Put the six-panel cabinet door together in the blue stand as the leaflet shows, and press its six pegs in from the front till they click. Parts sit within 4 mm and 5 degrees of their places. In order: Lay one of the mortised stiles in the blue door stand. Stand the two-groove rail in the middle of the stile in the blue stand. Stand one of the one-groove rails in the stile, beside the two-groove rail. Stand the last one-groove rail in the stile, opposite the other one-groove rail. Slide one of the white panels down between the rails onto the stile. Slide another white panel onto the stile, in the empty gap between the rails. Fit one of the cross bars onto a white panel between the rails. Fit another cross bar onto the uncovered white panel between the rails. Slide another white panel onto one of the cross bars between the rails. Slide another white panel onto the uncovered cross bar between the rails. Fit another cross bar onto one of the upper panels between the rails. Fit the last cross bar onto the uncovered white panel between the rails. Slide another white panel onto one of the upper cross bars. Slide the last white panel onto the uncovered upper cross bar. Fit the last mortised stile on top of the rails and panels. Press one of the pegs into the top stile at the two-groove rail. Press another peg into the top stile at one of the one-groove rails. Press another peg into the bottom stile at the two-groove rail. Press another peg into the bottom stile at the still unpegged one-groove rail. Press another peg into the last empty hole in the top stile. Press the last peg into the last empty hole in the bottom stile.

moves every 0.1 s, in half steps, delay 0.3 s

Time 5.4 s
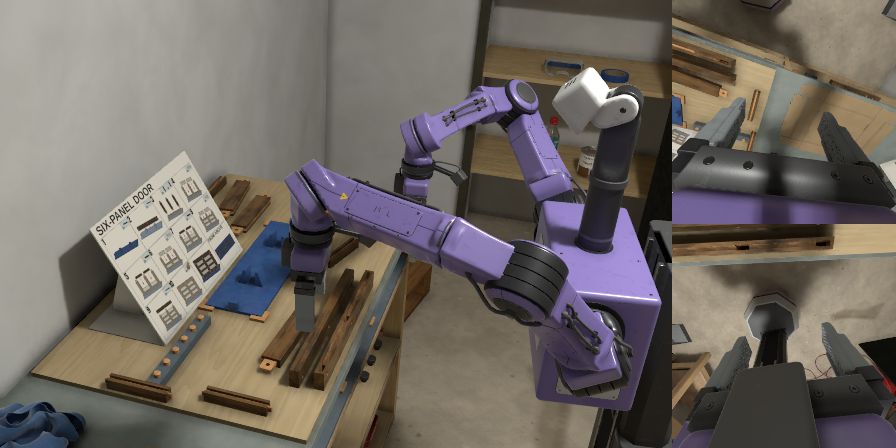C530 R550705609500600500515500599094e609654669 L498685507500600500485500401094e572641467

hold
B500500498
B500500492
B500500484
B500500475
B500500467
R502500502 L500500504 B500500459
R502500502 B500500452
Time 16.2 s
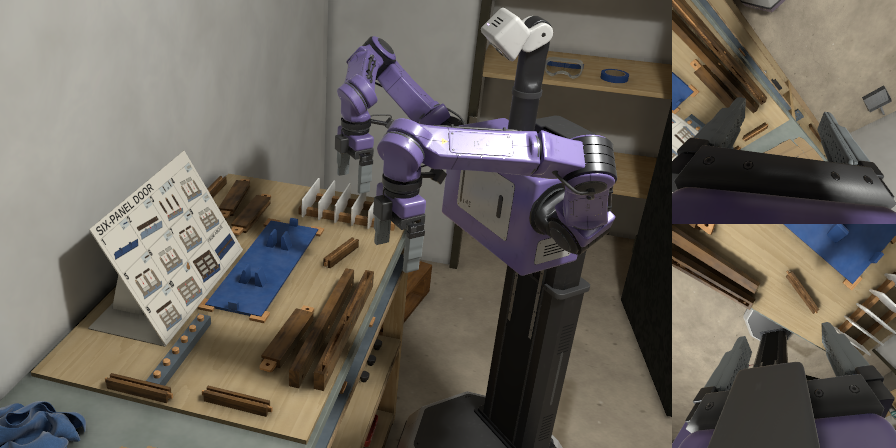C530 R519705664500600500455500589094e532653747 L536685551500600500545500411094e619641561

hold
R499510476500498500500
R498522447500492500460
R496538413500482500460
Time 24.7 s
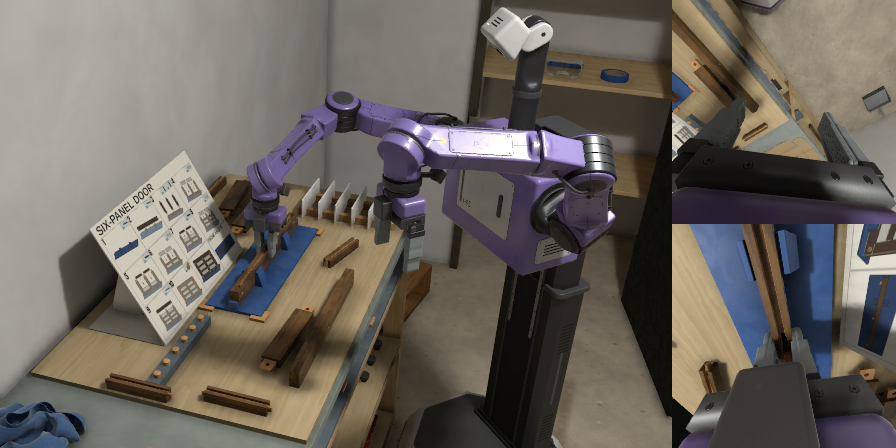C530 R466756663500600500404500529022e512686732 L536685551500600500545500411094e619641561

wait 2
R500496500
R500474500
R500448504e505486509
R496420516498500500500e510478519
R489412537496500502524e516478536
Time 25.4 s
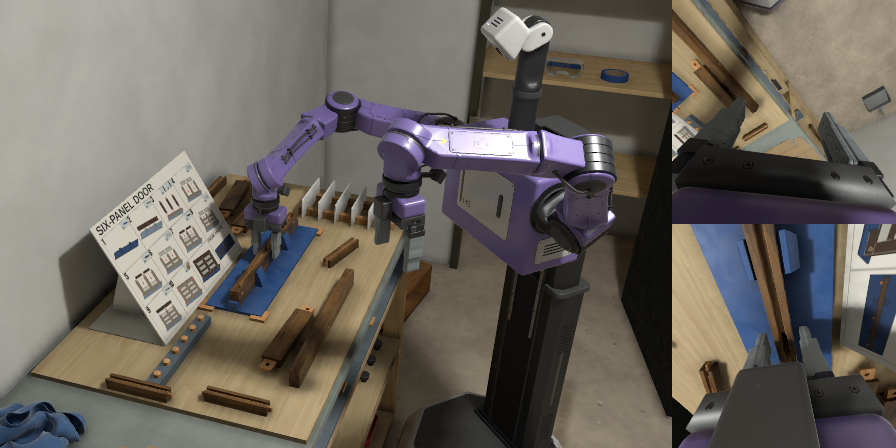C530 R466755663500600500404500529040e512686732 L536685551500600500545500411094e619641561

R479428572492500503500e525488563
R469456603488500503500
R463482624486500502500
R460496630483500504500
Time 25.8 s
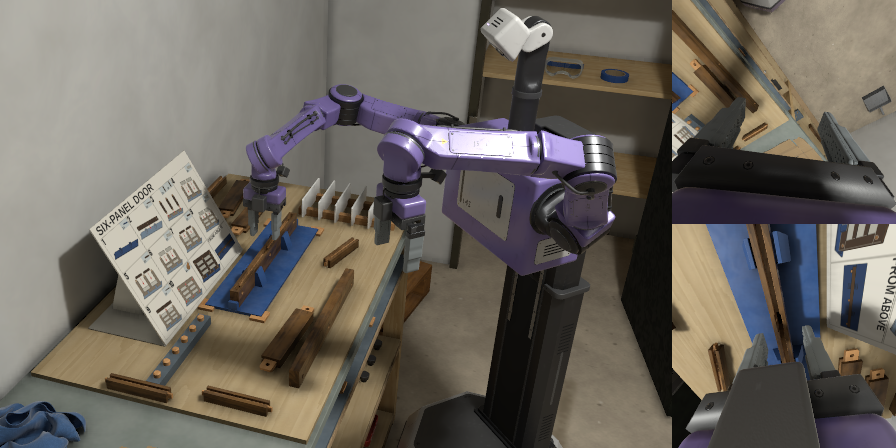C530 R465741667499600498404500529062e513682735 L536685551500600500545500411094e619641561

R462504630485500506500
R462508628485500506500
R462514626485500504500
R463524624485500504500
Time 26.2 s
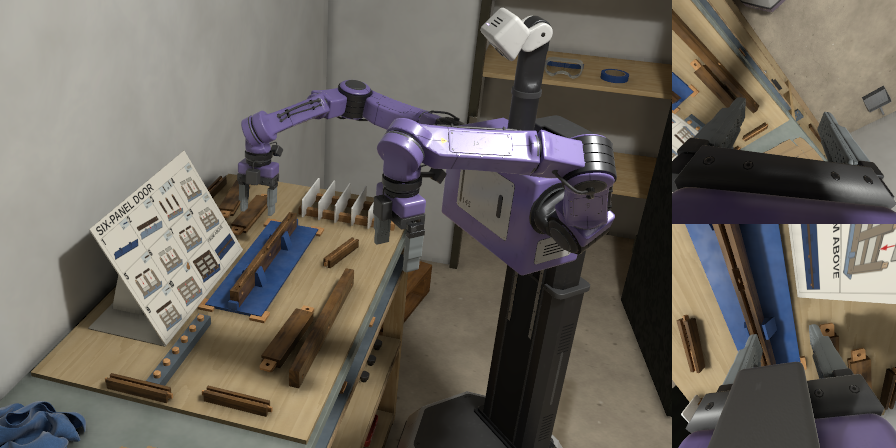C530 R458738689497599488404500529064e520684751 L536685551500600500545500411094e619641561

R469548609487502505500
R475566586489502505500
R486572551
R493560523498500502500
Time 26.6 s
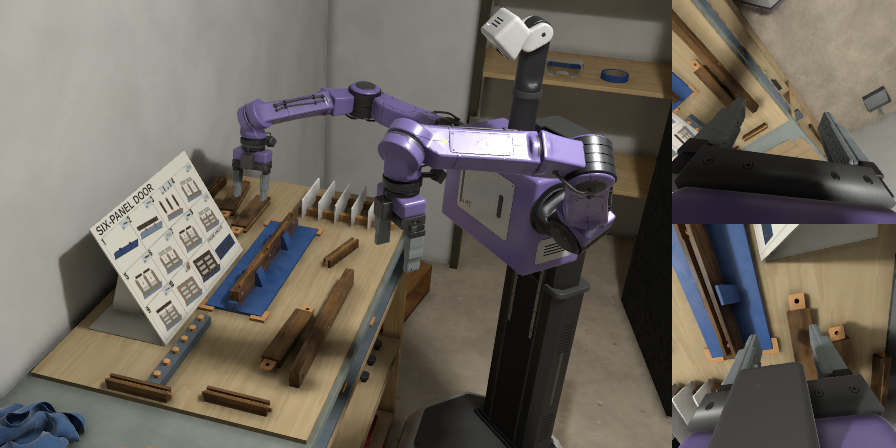C530 R451741712494597479404500529064e528689763 L536685551500600500545500411094e619641561

R498538504
hold
hold
hold
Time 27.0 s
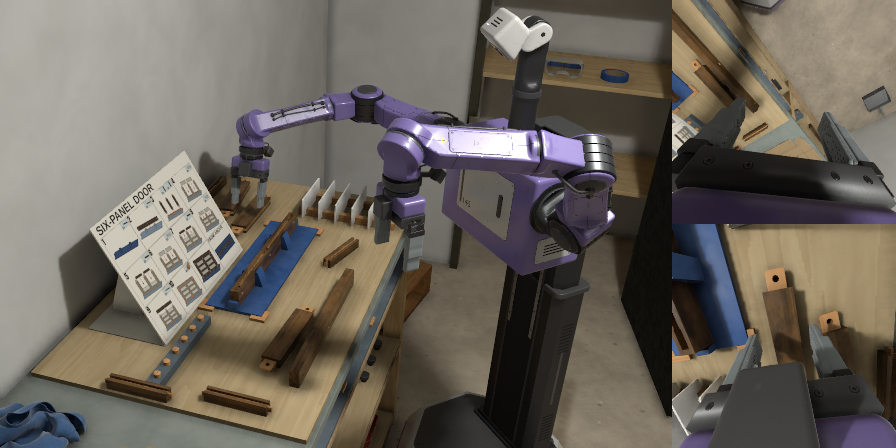C530 R449753721492597475404500530064e530692766 L536685551500600500545500411094e619641561

hold
hold
hold
R500498498
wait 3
R500516500e500510502
R500532500
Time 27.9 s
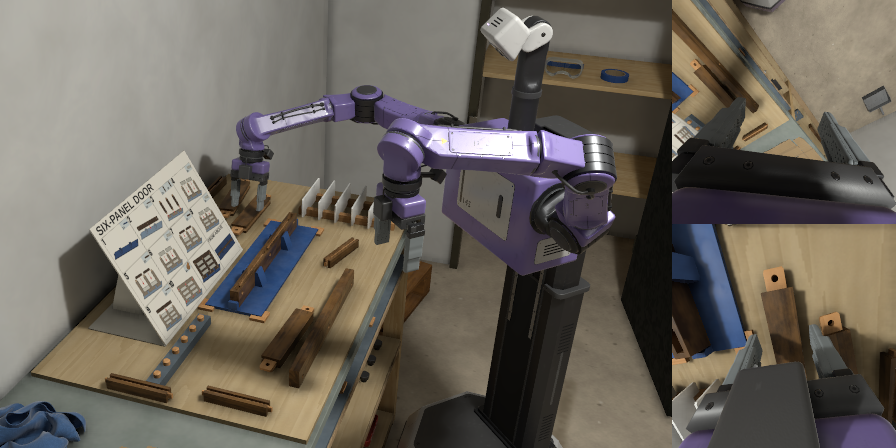C530 R449754720492597475405500530064e530693766 L536685551500600500545500411094e619641561

R502540502
R500534500
R500528500
R500522500
R500514500
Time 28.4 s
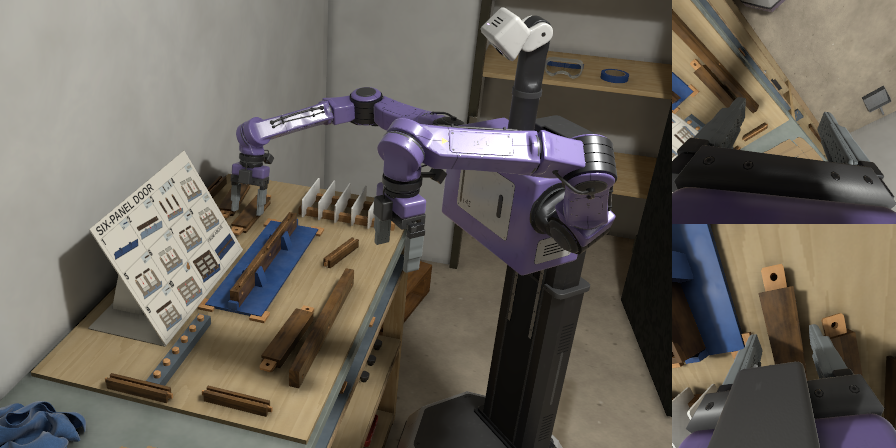C530 R449758720492597475405500530064e530694766 L536685551500600500545500411094e619641561

hold
hold
R502500500500500500460
R502500500500500500460
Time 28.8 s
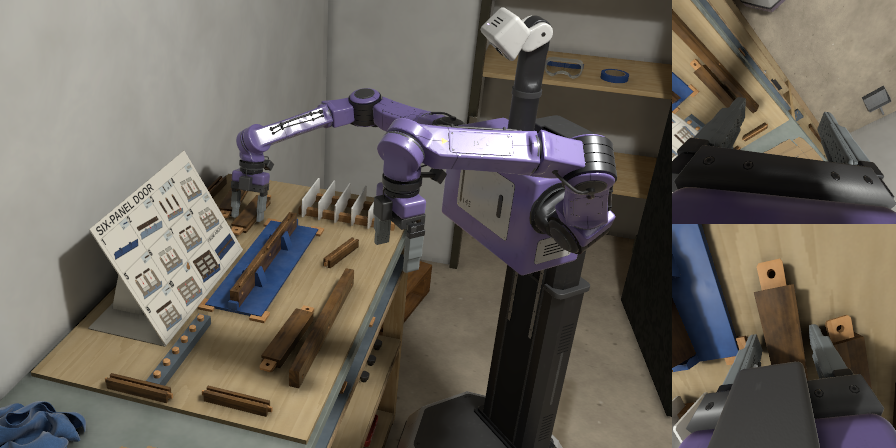C530 R449763720492597475405500530064e529695765 L536685551500600500545500411094e619641561

R500500500500500500460
R500500500500500500490
R500496500500500500490
R500476500500500500490
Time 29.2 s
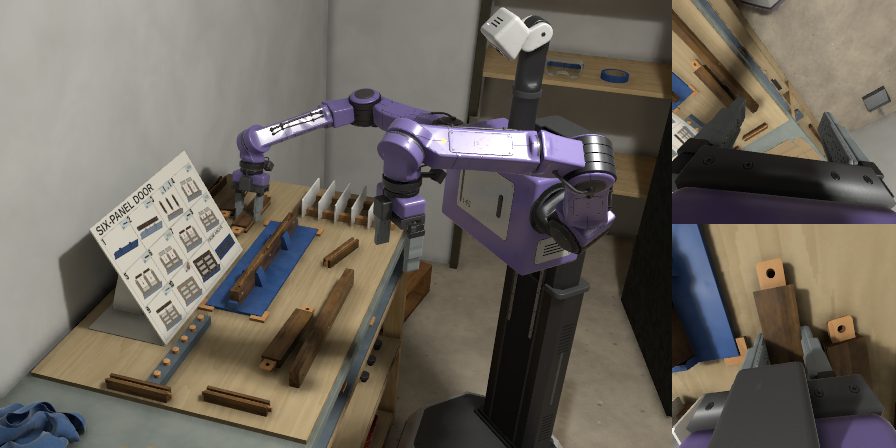C530 R449763720492597475404500530043e529695765 L536685551500600500545500411094e619641561

R500452500
R500438500
R502440500
R500460500
R500482500
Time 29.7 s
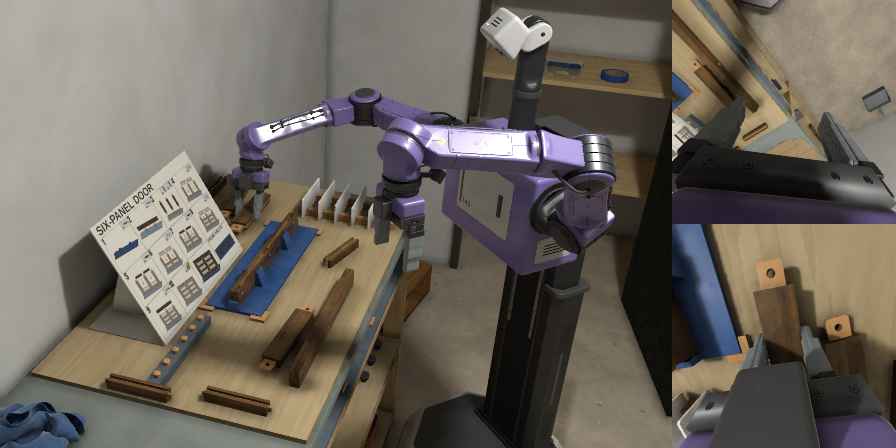C530 R449760721492597475404500530043e530694766 L536685551500600500545500411094e619641561

hold
hold
hold
R503476494502496504500
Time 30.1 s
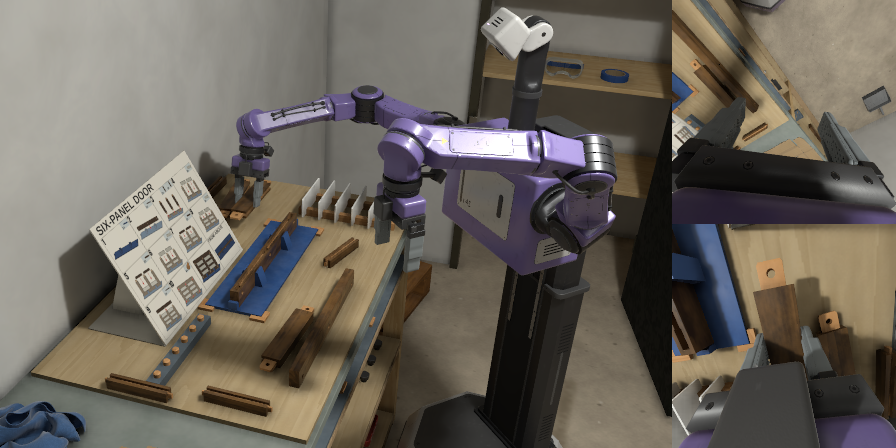C530 R449752721492597475405500530043e530693766 L536685551500600500545500411094e619641561

R503450488506488513500
R508428465514474530500
R513424443525460545500
R519432426532450554500
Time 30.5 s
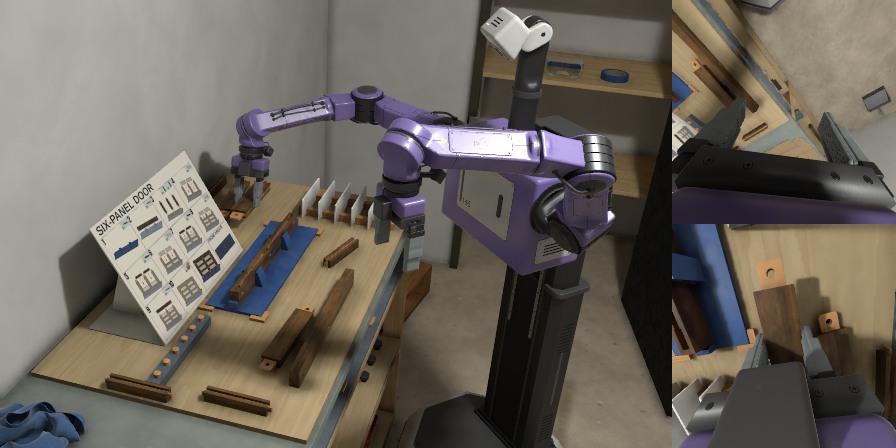C530 R449751720492597475404499529043e530693766 L536685551500600500545500411094e619641561

R520442422539448557500
R518454422544448554500
R517460424550450552500
R517462426554452549500e476494479
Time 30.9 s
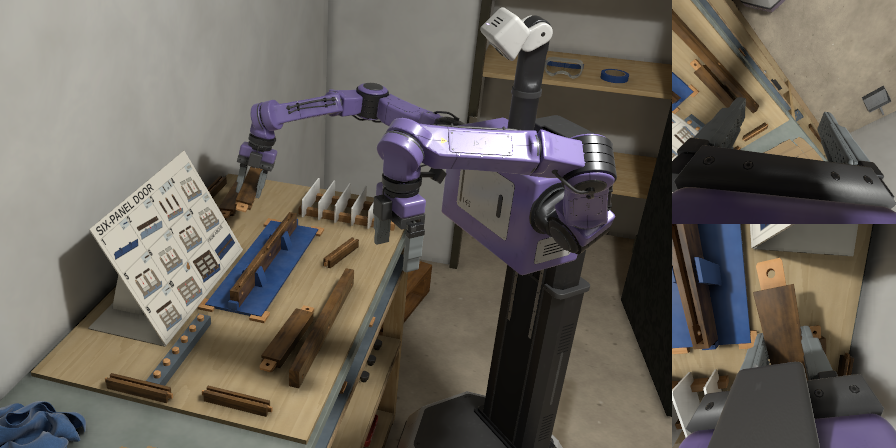C530 R451738712473595484404473506043e534691769 L536685551500600500545500411094e619641561

R519462428559456547500
R521462428561458544500
R521462426565462542500
R521464424570466539500
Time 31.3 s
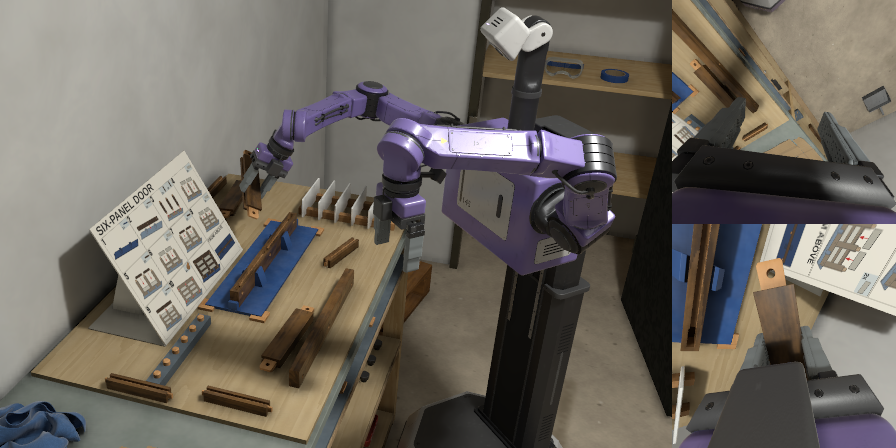C530 R454730698445583498422448465043e532690768 L536685551500600500545500411094e619641561

R524464420574472539500
R526466415576476535500e440468394
R531472411577480533500e444470378
R530498415571486527500e451484371
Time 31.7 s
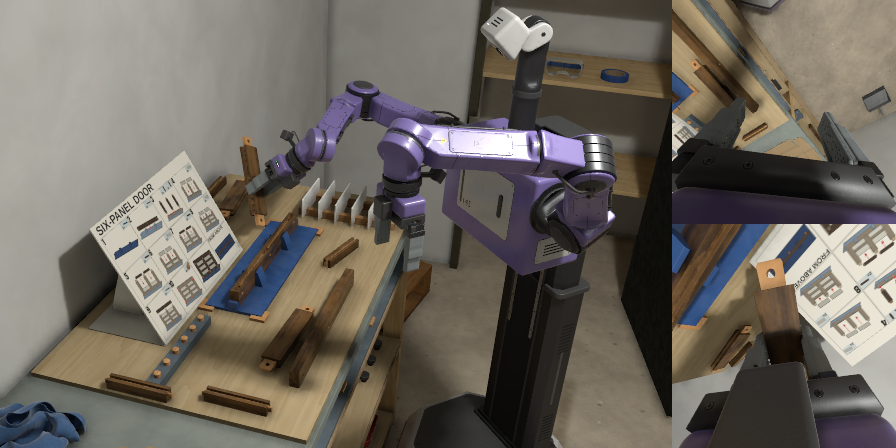C530 R458724685423563512450453427043e524687758 L536685551500600500545500411094e619641561

R525524426560490523500
R516546452539494513500
R507546479519498506500
R502532498
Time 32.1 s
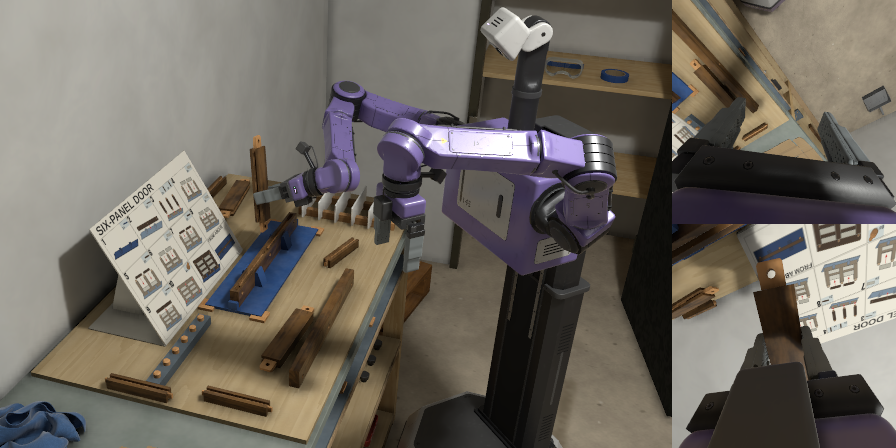C530 R463719669410536525468485406043e514681738 L536685551500600500545500411094e619641561

R502514502500500500500
hold
hold
R500500500
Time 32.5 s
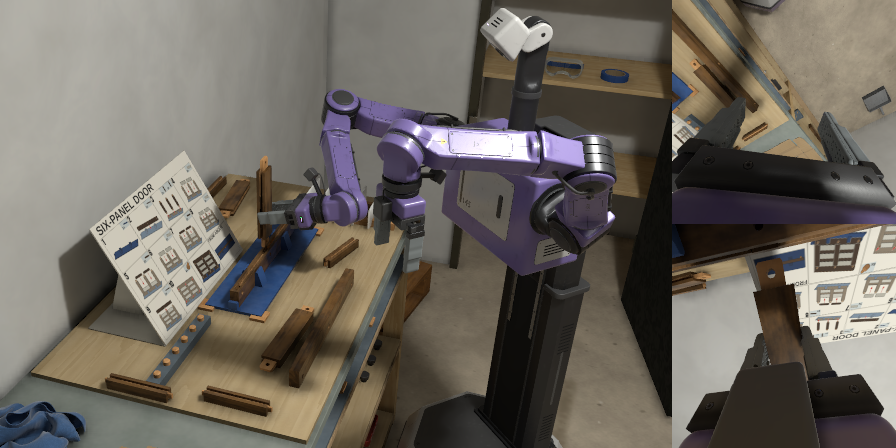C530 R465727663408526528471500404043e511683726 L536685551500600500545500411094e619641561

hold
R502502502
R502506502
R502512500
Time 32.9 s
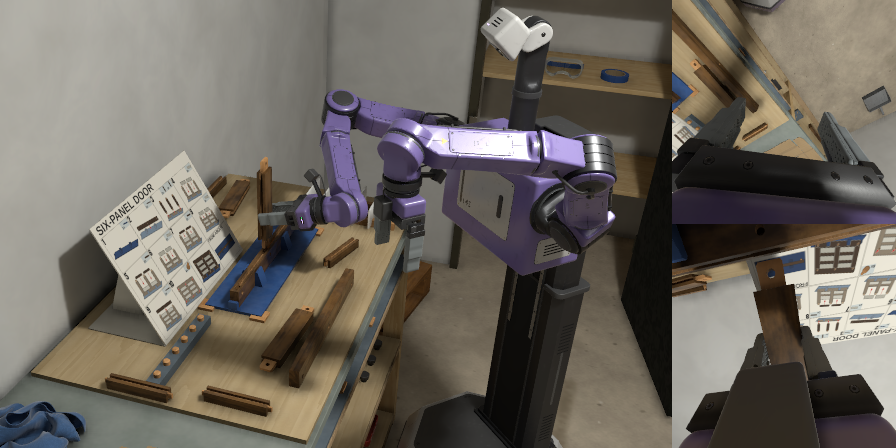C530 R465727663408526528471500404043e511683726 L536685551500600500545500411094e619641561

R502516500
R502516500
R500516500
R500520500e496516498
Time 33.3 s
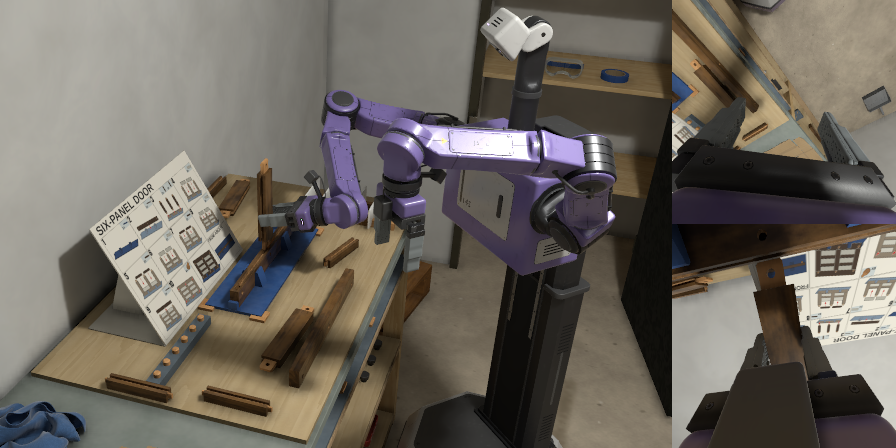C530 R465729663408526528471499404043e511683726 L536685551500600500545500411094e619641561

R500526500
R502528500
R500526500
R500518500
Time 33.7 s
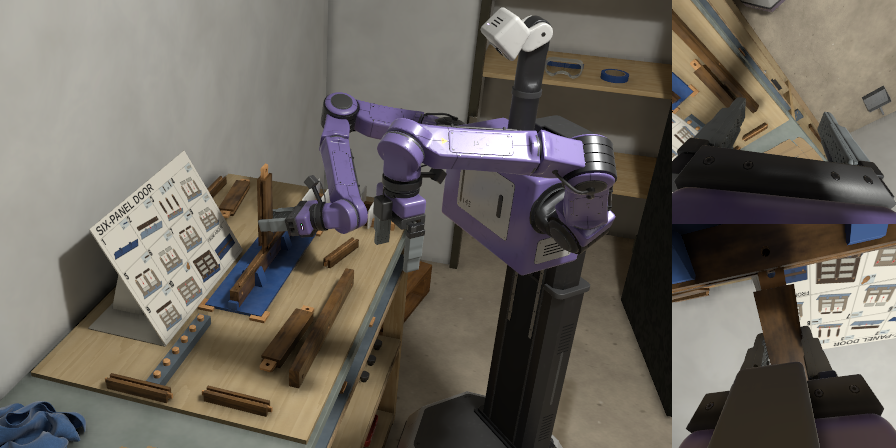C530 R465732663408526528471500404043e511684725 L536685551500600500545500411094e619641561

hold
hold
hold
hold
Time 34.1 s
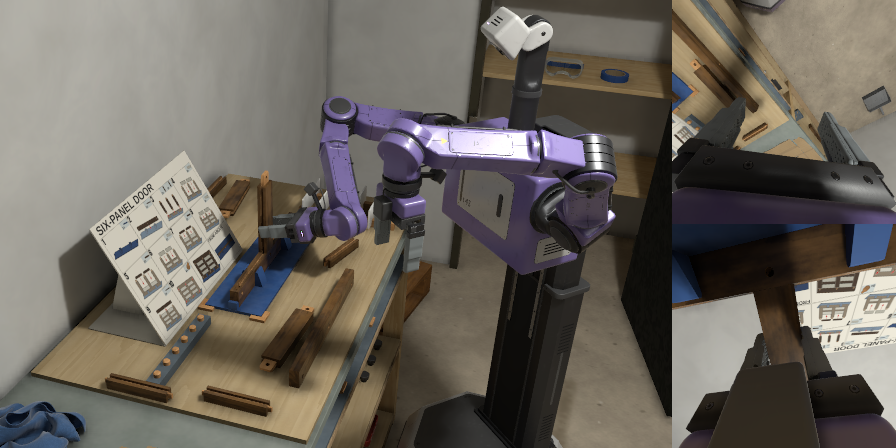C530 R465736663408526528471500404043e510687724 L536685551500600500545500411094e619641561

R500502500500500498516
hold
R500500500
hold
hold
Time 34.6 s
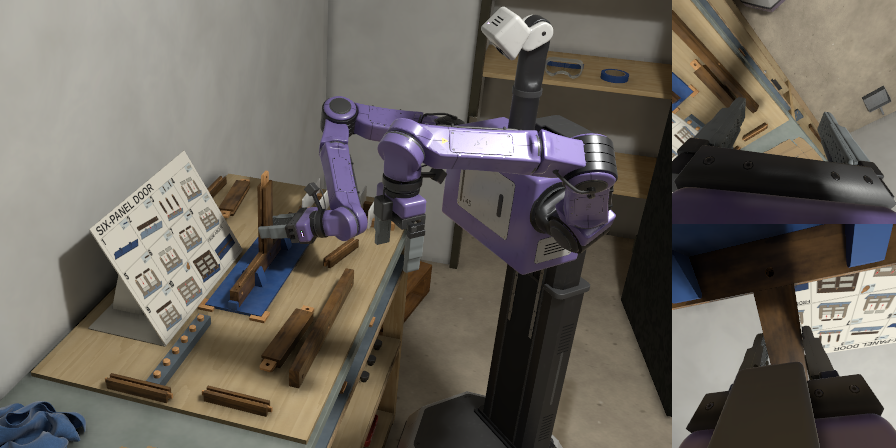C530 R466736663408526528471500404059e510687724 L536685551500600500545500411094e619641561

hold
R513496495
R538490488
R567476482498500500500e501474472
R589462481496502498500e512424453
R592444503491508493500e531376457
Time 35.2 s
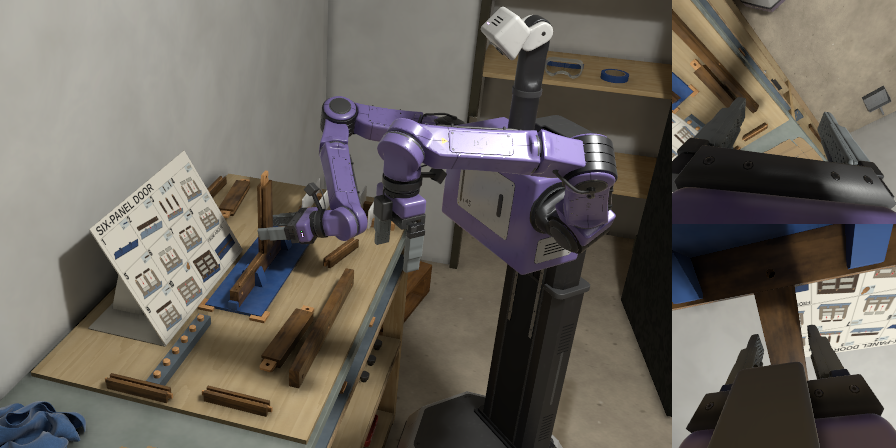C530 R466736663408526528471500404059e510687723 L536685551500600500545500411094e619641561

R582428540483516488500e551354496
R554428583476526483504e555384561
R522442618470532478500e550440621
R492462636469536476500e541500656
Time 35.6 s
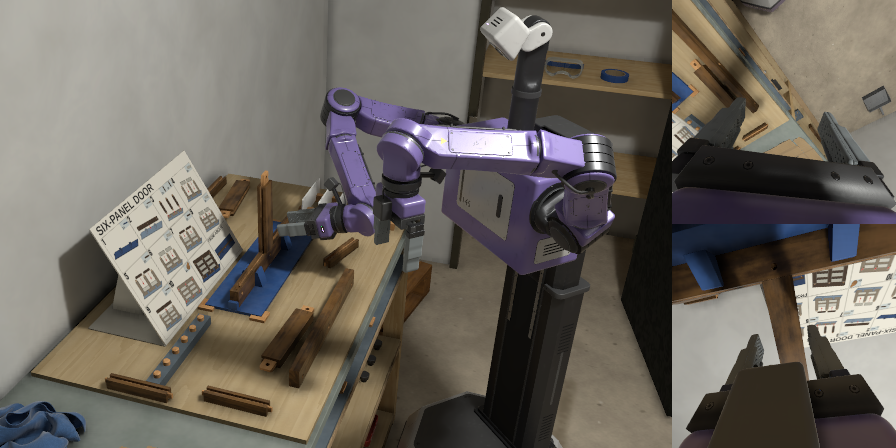C530 R480730661408528528470498404059e512675717 L536685551500600500545500411094e619641561

R469478641467538476500e542540664
R457490638469542476500e544564648
R451498635468546478500
R448506633470548478500
